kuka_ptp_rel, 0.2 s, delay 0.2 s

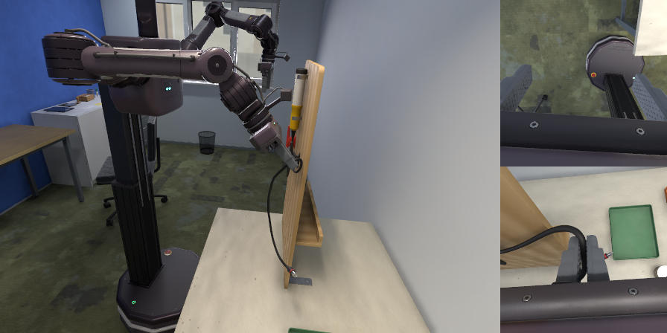R joints 115 70 -113 93 -49 -3 106, 646 -389 498, 66 8 -74, 12 -99 0, 6. L joints -22 139 27 103 -73 42 131, 464 325 562, 0 0 -100, 0 -100 0, 110. Torso joints 945. Base. Camera 652 -983 760, -16 89 -43, 98 21 6

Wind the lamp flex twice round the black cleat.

R: PTP_REL {A1 1.14, A2 -3.89, A3 3.21, A4 2.83, A5 -4.52, A6 -1.36, A7 6.63}
R: GRIP(5.2)
